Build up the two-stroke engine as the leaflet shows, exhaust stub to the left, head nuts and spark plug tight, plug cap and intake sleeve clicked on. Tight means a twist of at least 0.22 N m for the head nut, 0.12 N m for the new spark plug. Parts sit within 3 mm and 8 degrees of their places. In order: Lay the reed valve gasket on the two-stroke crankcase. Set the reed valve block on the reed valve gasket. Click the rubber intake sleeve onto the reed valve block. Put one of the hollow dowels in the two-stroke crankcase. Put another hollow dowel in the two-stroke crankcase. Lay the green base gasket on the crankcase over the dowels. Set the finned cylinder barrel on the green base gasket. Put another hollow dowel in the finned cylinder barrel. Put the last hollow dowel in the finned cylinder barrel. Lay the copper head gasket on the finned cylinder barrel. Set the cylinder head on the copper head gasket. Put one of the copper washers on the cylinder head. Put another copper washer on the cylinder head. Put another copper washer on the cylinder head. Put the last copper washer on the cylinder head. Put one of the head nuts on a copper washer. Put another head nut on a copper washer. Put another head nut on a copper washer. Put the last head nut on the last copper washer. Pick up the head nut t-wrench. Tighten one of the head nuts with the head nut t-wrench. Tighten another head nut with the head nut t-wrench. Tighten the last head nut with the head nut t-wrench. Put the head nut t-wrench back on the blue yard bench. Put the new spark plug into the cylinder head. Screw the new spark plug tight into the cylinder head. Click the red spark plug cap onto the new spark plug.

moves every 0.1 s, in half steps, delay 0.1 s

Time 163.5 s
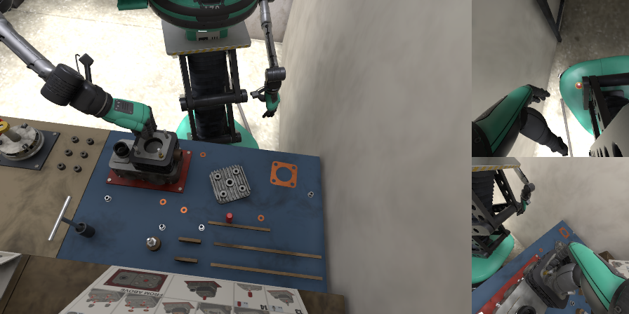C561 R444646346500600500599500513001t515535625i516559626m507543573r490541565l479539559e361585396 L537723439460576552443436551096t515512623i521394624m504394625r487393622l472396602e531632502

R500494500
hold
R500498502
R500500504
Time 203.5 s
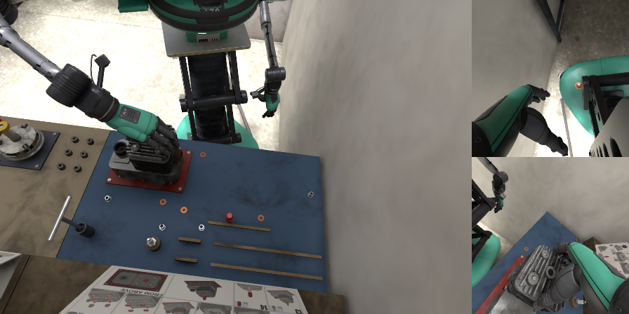C561 R450644338500600501600500491096t515489623i521606624m505606625r488605622l472602604e363590391 L537723439460576552443436551096t515512623i521394624m504394625r487393622l472396602e531633502

R502508502
R502506502
hold
R500504500502500500500
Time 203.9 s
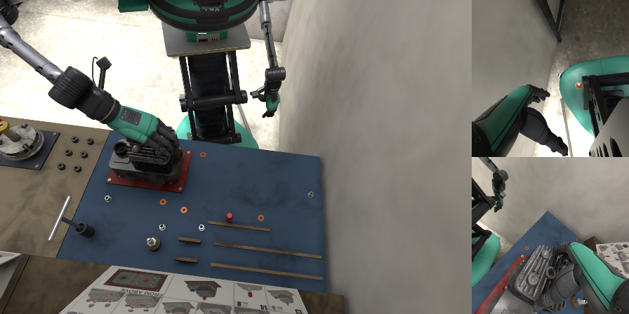C561 R450645338501600500600499491096t514489623i521606624m505606625r488605622l472602604e363590391 L537723439460576552443436551096t515512623i521394624m504394625r487393622l472396602e531633502

R500496500500500500500
R500496500500500500500
hold
hold
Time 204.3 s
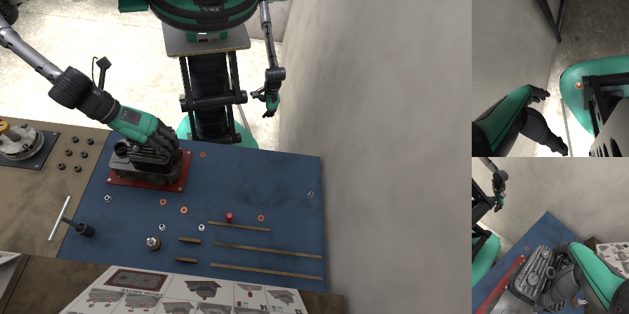C561 R450645338501600501600499491096t514489623i521606624m505606625r488605622l472602604e363590391 L537723439460576552443436551096t515512623i521394624m504394625r487393622l472396602e531633502

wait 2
R500500500t499520504i500490503m500492501r500496501
Rt500502500i500499500m500499500r500499500
Rt500499500i500501500m500501500r500501500l500501500
Rt500499499i500501499m500502499r500502499l500501499
Rt500499499i500502499m500502499r500503499l500502499
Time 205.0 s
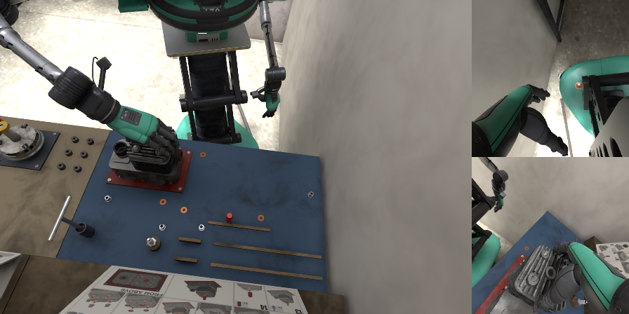C561 R450645338501600501600499491096t514486622i521608623m504607625r488606622l472601604e363590391 L537723439460576552443436551096t515512623i521394624m504394625r487393622l472396602e531633502

Rt500498499i500502498m500503499r500503498l500504498
Rt500492496i500509494m500509495r500508495l500511493
Rt500492496i500508495r500508495
Ri500505498m500505497
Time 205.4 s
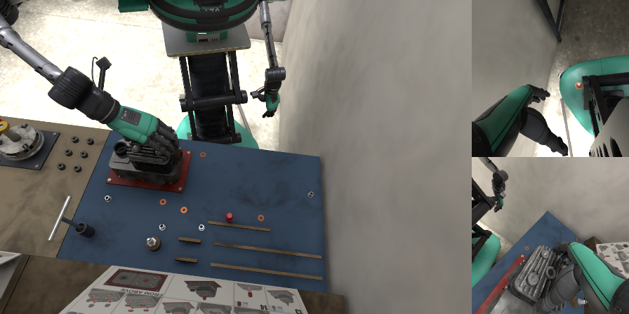C561 R450645338501600501600499491096t514482620i521613619m504614621r488612619l472608600e363590391 L537723439460576552443436551096t515512623i521394624m504394625r487393622l472396602e531633502

Rr500503498l499504497
hold
Ri500499500
hold
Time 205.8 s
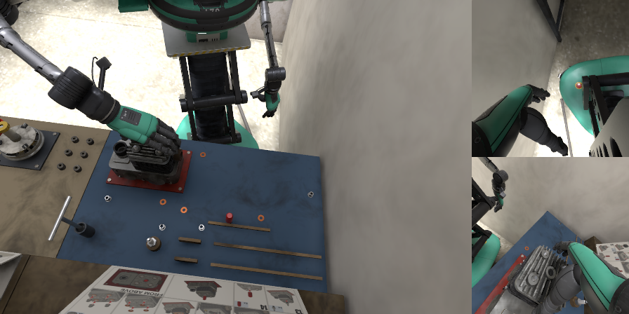C561 R450645338501600501600500491096t515478618i521615619m504617620r488616616l471614596e363590391 L537723439460576552443436551096t515512623i521394624m504394625r487393622l472396602e531633502

hold
Rt501499500
R500492500
R500476500
R500462500
R500452500
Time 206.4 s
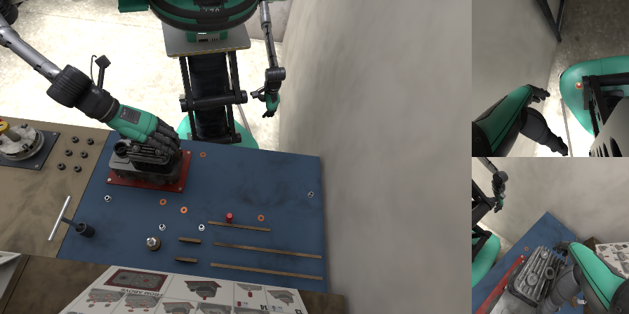C561 R450642338501600501600499491096t515477618i521615618m504617620r488617616l471614595e363589392 L537723439460576552443436551096t515512623i521394624m504394625r487393622l472396602e531633502

R500458500
R500476500502500500500
R500494500
hold
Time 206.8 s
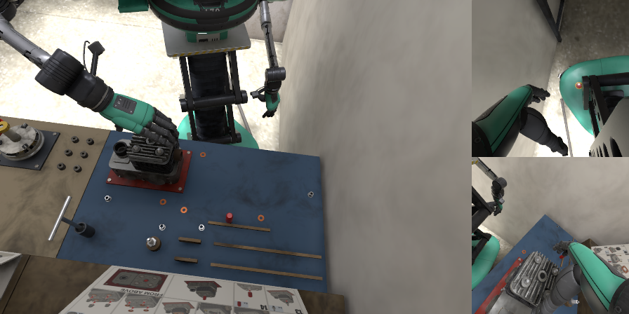C561 R450635338501600501600500491096t516477618i521615618m504617620r488617616l471614595e363589391 L537723439460576552443436551096t515512623i521394624m504394625r487393622l472396602e531633502

hold
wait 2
Rt499501500i499499501m499494501r500499500
Rt499504502i497496503m499468500r500481504l501495504
Rt500507504i496493504m500439481r500446495l503466512
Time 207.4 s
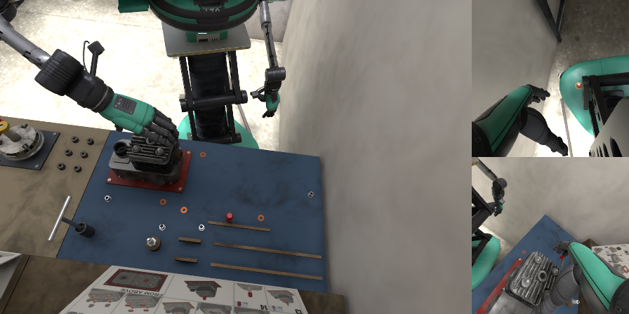C561 R450635338501600502600500491096t515478618i520615619m504612620r488615616l471614596e363589391 L537723439460576552443436551096t515512623i521394624m504394625r487393622l472396602e531633502

Rt500509505i495491504m502439459r502430467l506434496
Rm503463459r502448450l507434464
Rm502488476r502479459l504463455
Rl501493471
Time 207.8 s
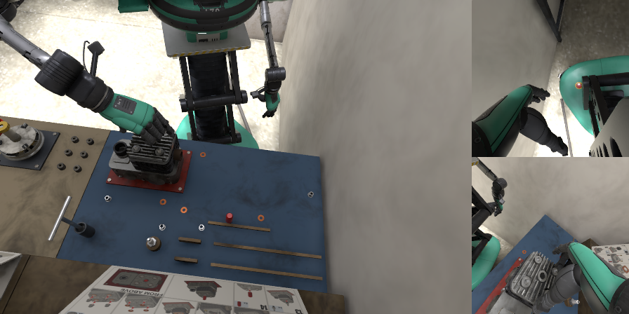C561 R450635338501600502600500491074t515487623i515606623m506545580r489541578l479540580e363589391 L537723439460576552443436551096t515512623i521394624m504394625r487393622l472396602e531633502

Rm500499496l500500491
Rr500500498l501500498
Rr500500498l501500498
hold
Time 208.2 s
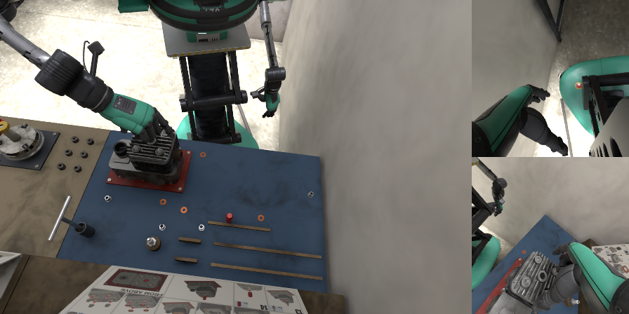C561 R450635338501600502600500491072t515487623i515606623m506544575r490540567l479539561e363589391 L537723439460576552443436551096t515512623i521394624m504394625r487393622l472396602e531633502

Rl500500498
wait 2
R500484500t500510502i500488502
R502468496t500516502i500482499
R508468485504502499500t500515499i500484495
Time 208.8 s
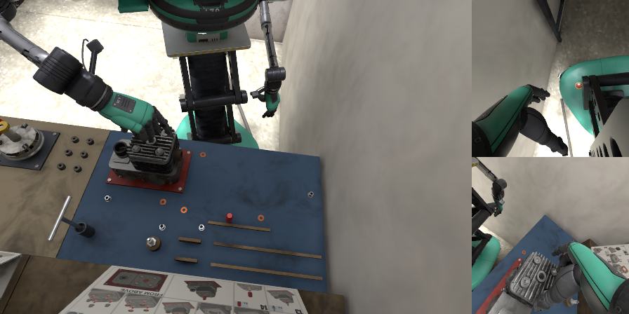C561 R451632338501600501600500491057t515496625i515594625m506543575r490540566l478539560e363589391 L537723439460576552443436551096t515512623i521394624m504394625r487393622l472396602e531633502

R514480469508506497500t500511495i500488488
R522502450514510498500t500509488i501489485
R531522433519514496500t501510484i502489489
R541534414523520495500t501510487i502490495
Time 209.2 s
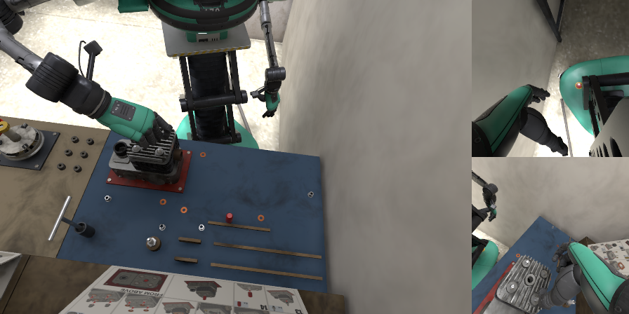C561 R455632328504599511599498484033t516512614i516577609m506543575r490540566l478539560e370594381 L537723439460576552443436551096t515512623i521394624m504394625r487393622l472396602e531633502

R547542401525522495500t501512493i501491499e572540422
R549552399527522495500t501511498i500495500e582536426
R546564405525522495500e585536436
R536582424519518494500t500502499i501495498m500500499r500500499l501500499e574536455
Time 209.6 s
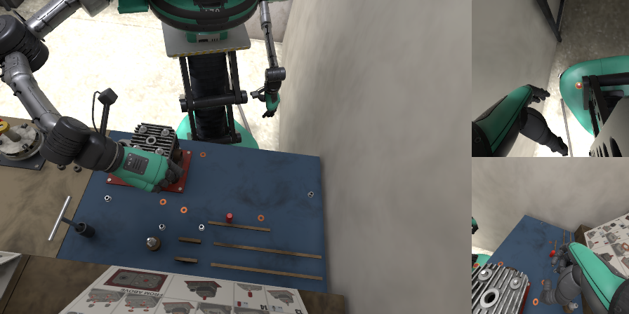C561 R465642308511595530595499469016t517525607i517569608m506543575r490540566l478539560e387603366 L537723439460576552443436551096t515512623i521394624m504394625r487393622l472396602e531633502

R525600447512512498500t499496500i500497500r501500500
R514612471506508499500t500501500i500498500
R505616489t501503500m500500501r500500501
R500604498
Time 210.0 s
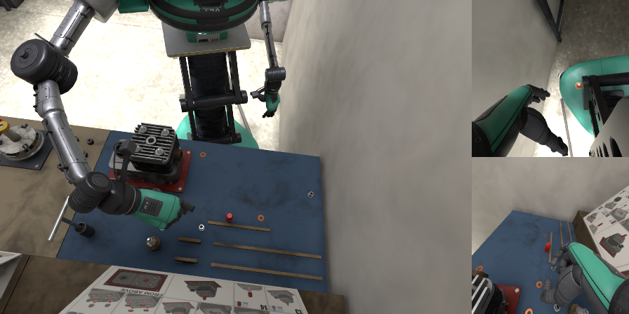C561 R469665301514592536593501463014t517525607i517566608m506543574r491540566l479539559e398611362 L537723439460576552443436551096t515512623i521394624m504394625r487393622l472396602e531633502

R500586500t500505498i501494498m500500499r499500499
R500562500t500501500i500499500m500501500r500501500
R500540500i500501500
R500518500m500500501r500500501
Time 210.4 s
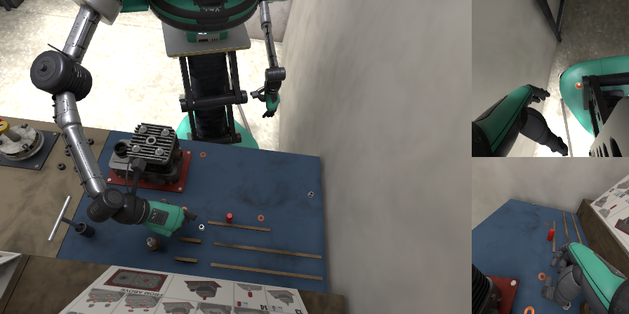C561 R469679301514592536593500463011t517528606i518565607m506544574r490540566l479539559e402617363 L537723439460576552443436551096t515512623i521394624m504394625r487393622l472396602e531633502

hold
hold
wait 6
R501508508
R504516515
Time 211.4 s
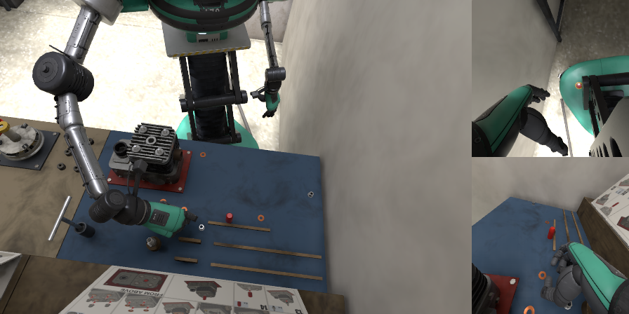C561 R469680301514593535593500463012t517528606i518566607m506543574r490540566l479539559e402617363 L537723439460576552443436551096t515512623i521394624m504394625r487393622l472396602e531633502

R504524517e493504507
R504526515498500500500
R505524511
R503522506
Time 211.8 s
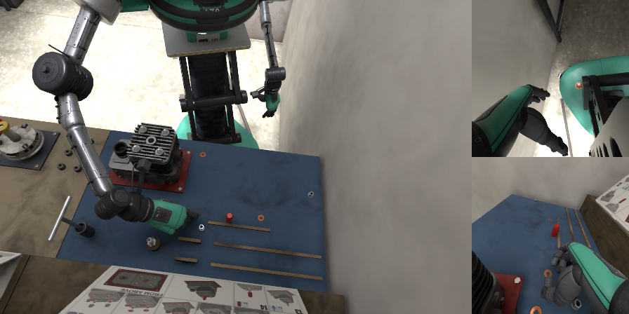C561 R470685304514593535593500463012t517528606i518566607m506543574r490540567l479539559e401619364 L537723439460576552443436551096t515512623i521394624m504394625r487393622l472396602e531633502

hold
hold
hold
R500500500
R500502500
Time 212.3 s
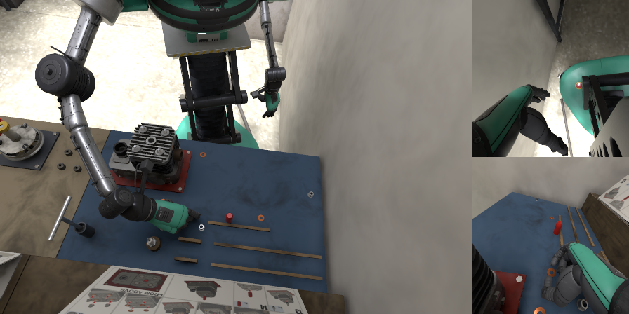C561 R470687305514593535593500463012t518528606i518566607m506543574r490540567l479539559e402620365 L537723439460576552443436551096t515512623i521394624m504394625r487393622l472396602e531633502

R500504500
R500506500
Rt500505500i501495500
Ri500495500
hold
Ri500495500
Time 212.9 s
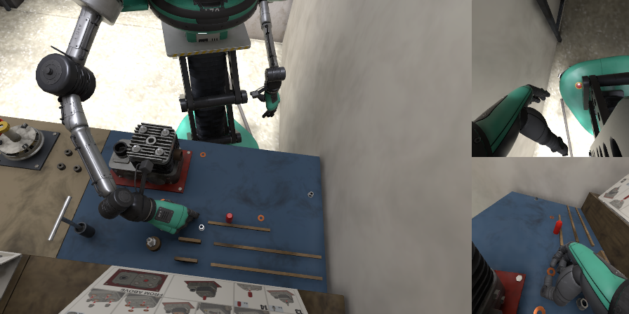C561 R470687305514593534593500463007t518530606i518562607m506543574r490540566l479539559e402620364 L537723439460576552443436551096t515512623i521394624m504394625r487393622l472396602e531633502

hold
R500504500t499503500i501495500
Rt499501499i500499499r500500499
R500504502t499503498i500497498m500500497r500500497l500501498
Rl500500497
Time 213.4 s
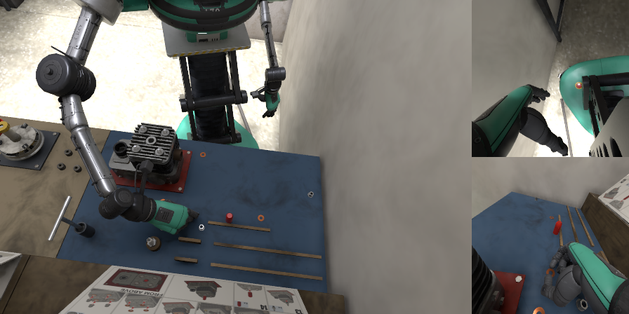C561 R470687305514593534593500463006t518531606i518560608m506543574r490540565l479539559e402620364 L537723439460576552443436551096t515512623i521394624m504394625r487393622l472396602e531633502

Rt500504498i501495498m500500497r500500497
Rm500500497r500500497l501500498
hold
Rm500500497r500500497l501501498
R500500500
Rm500500497r500501497l500500498
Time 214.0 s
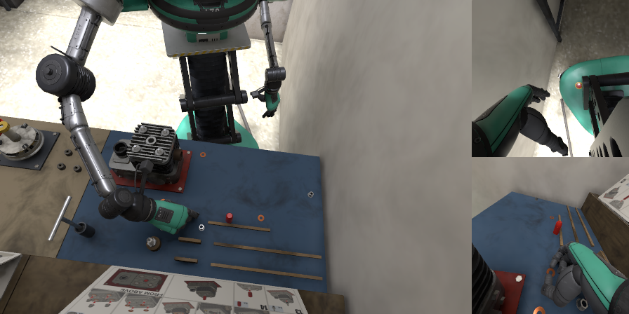C561 R470687305514593534593500463006t519531607i518561608m506543568r490540560l479540554e402620364 L537723439460576552443436551096t515512623i521394624m504394625r487393622l472396602e531633502

Ri500495498l500501498
R500498502t499502499i500497499m500501499l500501499
R500490502r500501500l500500501
R500476500m500500501r500501501
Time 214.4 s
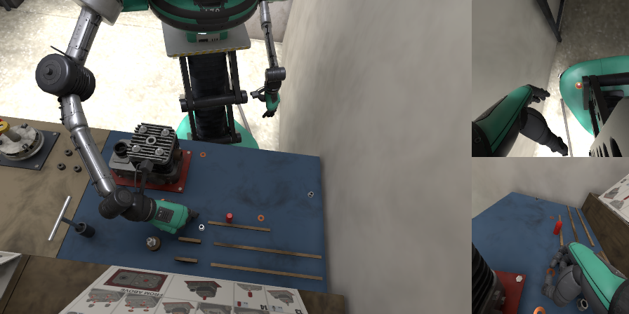C561 R470687305514593535593500463006t518532607i518561608m506544566r490541559l479541553e401620365 L537723439460576552443436551096t515512623i521394624m504394625r487393622l472396602e531633502

R500454498i501496498m500500502
R500432500
R498408502
R498388504
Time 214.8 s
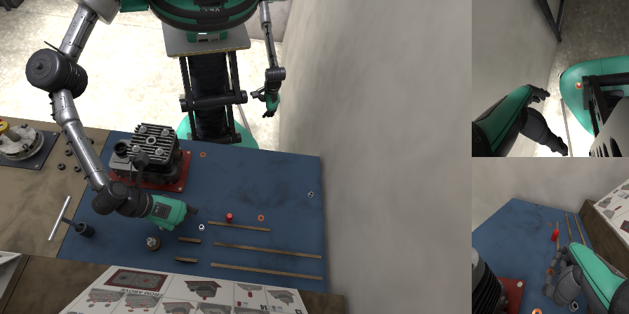C561 R470673305514593534593500463006t518532607i518561608m506544568r490542559l479540554e396615365 L537723439460576552443436551096t515512623i521394624m504394625r487393622l472396602e531633502

R492380513502496498500e466454500
R486380531502490498500r500500501e459452505
R475392553502484500500m500500499
R464412574502478500500t500503498i500495498r499500499
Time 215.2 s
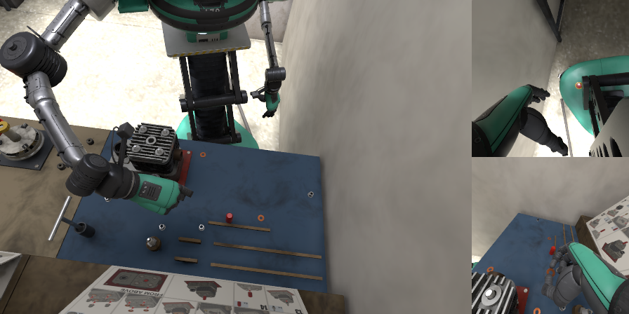C561 R467648311512593535595500468006t518532607i518561608m506544568r490542560l479540554e387606366 L537723439460576552443436551096t515512623i521394624m504394625r487393622l472396602e531633502

R460428578500474500500m500500498l500501499
R463446572502476500500i501495498r500501498
R470466559502482500500m500500498l500501499
R480490544502486498500
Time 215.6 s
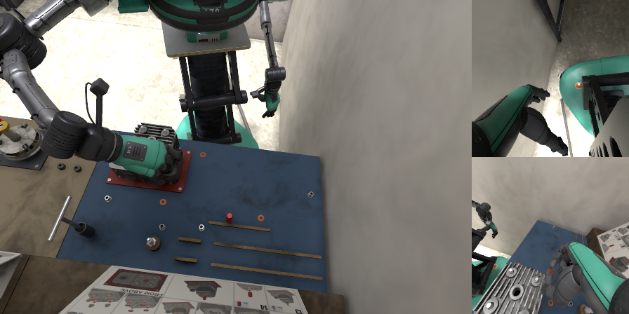C561 R459636326506593536599500483006t518532607i518561608m506544566r490542558l478541553e378601373 L537723439460576552443436551096t515512623i521394624m504394625r487393622l472396602e531633502

R489510527502490500500
R495522511
R498522502t500502499i500496498m500500501
Rm500500502r500499501l501499501
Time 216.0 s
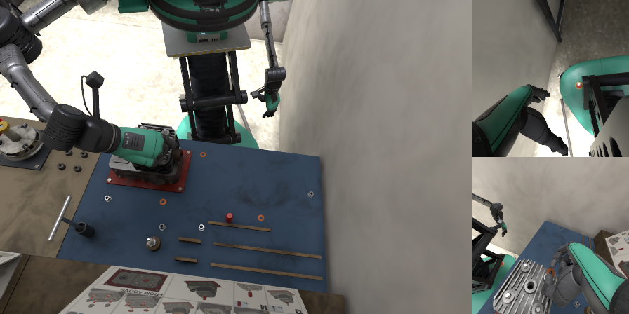C561 R458639330505593537599500488006t518532607i518561608m506544565r490542558l478541553e376601375 L537723439460576552443436551096t515512623i521394624m504394625r487393622l472396602e531633502

hold
R500500502m500500502r500499502
hold
hold
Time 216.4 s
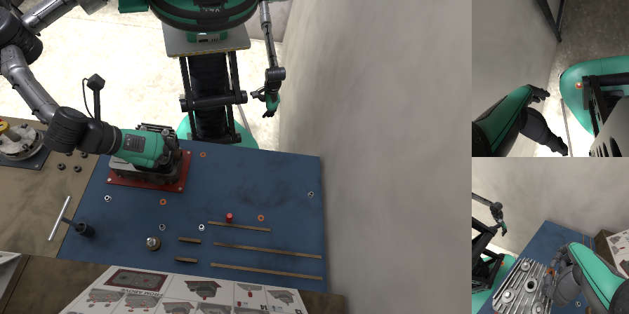C561 R457640330505593537599500488006t518531607i518561608m506544567r490541560l479540554e376601375 L537723439460576552443436551096t515512623i521394624m504394625r487393622l472396602e531633502

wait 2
R500502500
R500506500
R500510500
R500512500
R500510500
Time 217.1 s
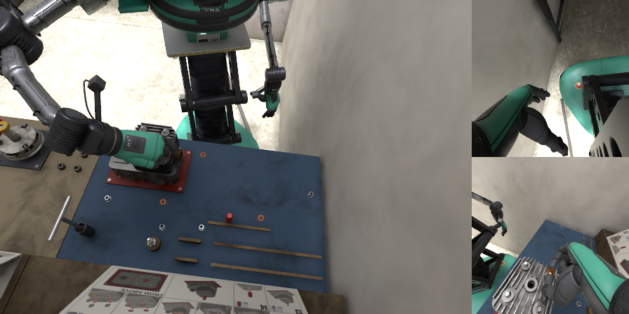C561 R457642330504593537599500488006t518531607i518561608m506544567r490541560l479540554e376602375 L537723439460576552443436551096t515512623i521394624m504394625r487393622l472396602e531633502

R500508500
R500508500
R500510500
R500512500
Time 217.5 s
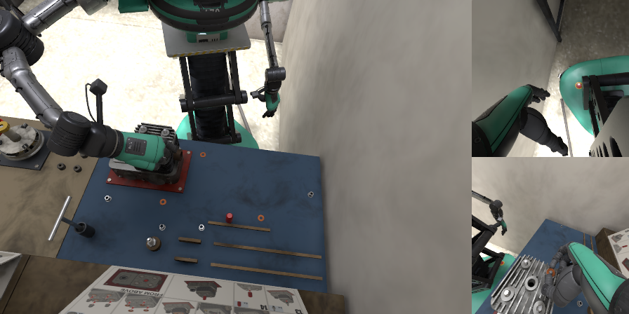C561 R457644330504593537599500488006t518531607i518561608m506544567r490541560l479540554e376602375 L537723439460576552443436551096t515512623i521394624m504394625r487393622l472396602e531633502

R500508500
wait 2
Rt500501499i500498499l500500501
Rt500501500i500499500l500500501
Rt500499500i500501500l500500499
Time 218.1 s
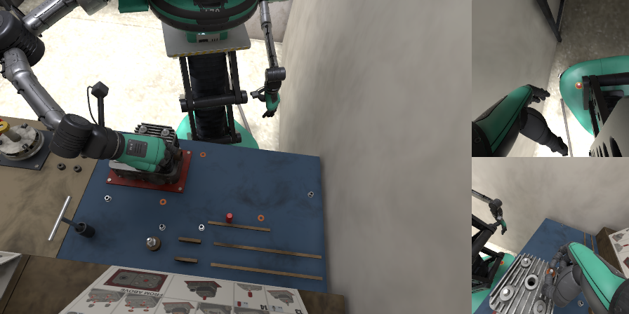C561 R457645330505593537599500488006t518531607i518561608m506544567r490541560l479540554e377603375 L537723439460576552443436551096t515512623i521394624m504394625r487393622l472396602e531633502

Rt500498500i500502500l500500499
Rt500497501i500503500
Rt500497500i500503500
Ri499505500m500500501r500500501l500500501
R500500500t499499499i499503499m500500504r500500502l501499502
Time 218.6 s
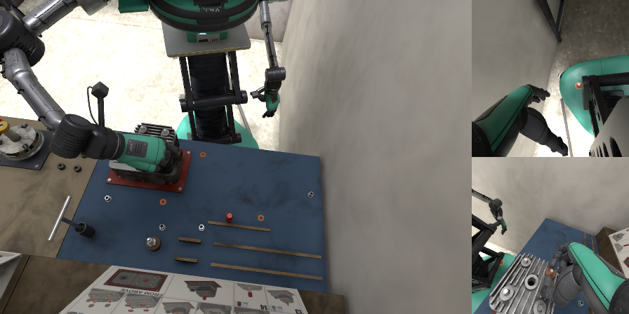C561 R457645330504593537599500488011t518528607i518565608m506544568r490541561l478540554e377603375 L537723439460576552443436551096t515512623i521394624m504394625r487393622l472396602e531633502

Rm500500505r500499503l501498503
Rm500500504r500499503
Rm500500503r500499503l500500502
Rl500500502
Rr500500502
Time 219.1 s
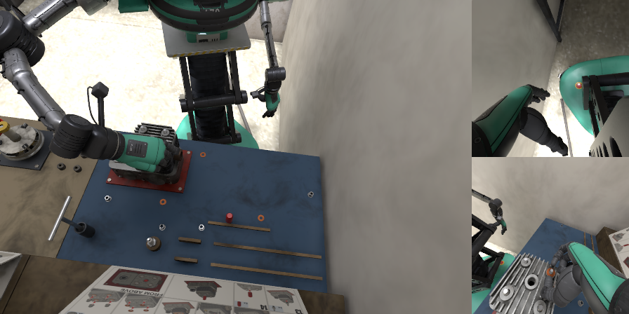C561 R457645330504593537599500488012t517528606i517567607m506544574r490540565l479538558e377603375 L537723439460576552443436551096t515512623i521394624m504394625r487393622l472396602e531633502

hold
Rl500501501
R500494500
R500480500
R502466500e498484498
R504460499
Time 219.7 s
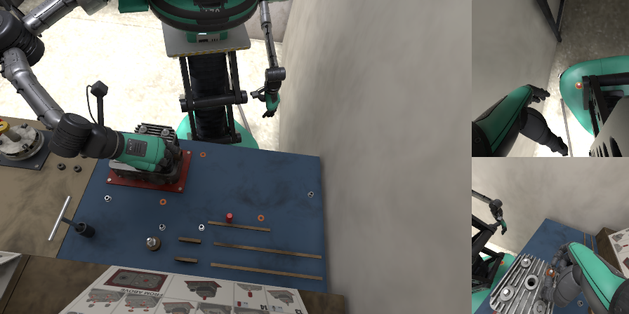C561 R457642330505593537599500488012t517528606i517567607m506544574r490540566l479539559e376601375 L537723439460576552443436551096t515512623i521394624m504394625r487393622l472396602e531633502

R513464494500502500500
R530488488496504500500
R547510478494504501500
R566526470492506503500
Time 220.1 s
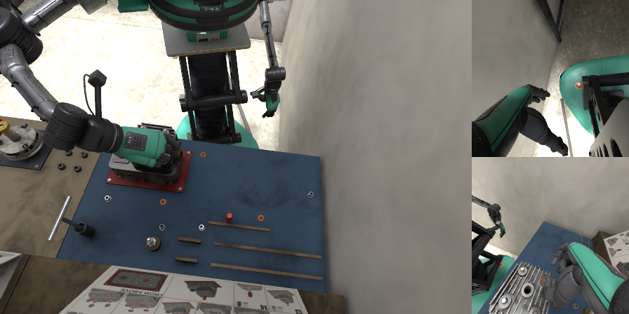C561 R462638328505594535599500486012t517528606i517567607m506544574r490540566l479539559e380602371 L537723439460576552443436551096t515512623i521394624m504394625r487393622l472396602e531633502

R583534462490510503500
R596540458486512502500
R604544455485512504500
R609546453483512504500e580514458
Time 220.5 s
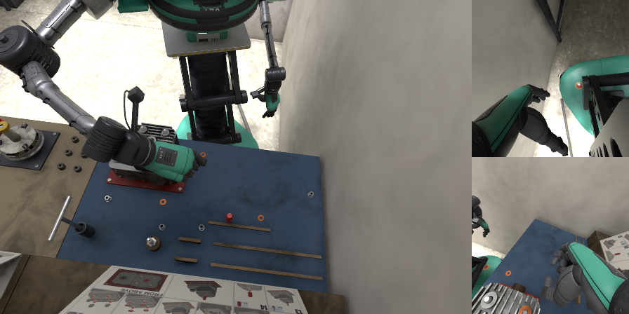C561 R480645319505596528598501479012t517528606i517567607m506544574r490540566l479539559e394607363 L537723439460576552443436551096t515512623i521394624m504394625r487393622l472396602e531633502

R609544451483512504500e584510460
R607544451484512502500e589512467
R607546453484512502500
R607544453483512504500
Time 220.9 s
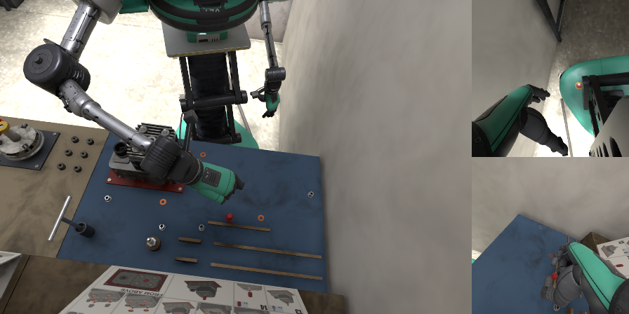C561 R503655309504598518596501472012t517528606i517567607m506544574r490540566l479539559e413609355 L537723439460576552443436551096t515512623i521394624m504394625r487393622l472396602e531633502

R602546454483512504500
R588552461486510502500
R566558470488508500500
R540566483492506501500
